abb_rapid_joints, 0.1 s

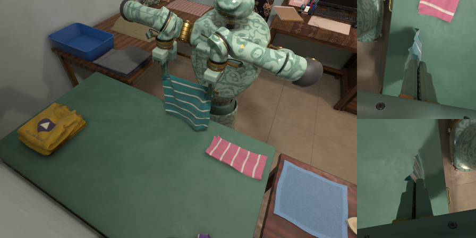R joints 140 37 -94 105 -103 122 116, 478 -150 1037, 1 -1 -100, -100 -1 -1, 2. L joints 133 23 -86 98 157 -123 31, 482 64 1025, 1 0 -100, 100 1 1, 2. Torso joints 168. Base. Camera 1053 218 1541, -57 -29 -77, -49 87 3
T_ROB_R: MoveAbsJ [140.1,36.6,-93.7,104.6,-103.4,122.4,116.4], vmax, fine, tool0;
T_ROB_R: g_MoveTo 1.8;
T_ROB_L: MoveAbsJ [132.5,22.8,-86.4,98.1,157.3,-123.0,31.3], vmax, fine, tool0;
T_ROB_L: g_MoveTo 1.8;
Set_torso [168.0];
Set_base [0.0,0.0,0.0];

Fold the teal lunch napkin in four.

T_ROB_R: MoveAbsJ [139.2,38.3,-91.9,109.9,-102.6,121.7,120.7], vmax, fine, tool0;
T_ROB_R: g_MoveTo 5.5;
T_ROB_L: MoveAbsJ [132.6,24.2,-86.3,103.6,156.9,-120.5,33.6], vmax, fine, tool0;
T_ROB_L: g_MoveTo 0.0;
Set_base [0.0,0.2,0.0];
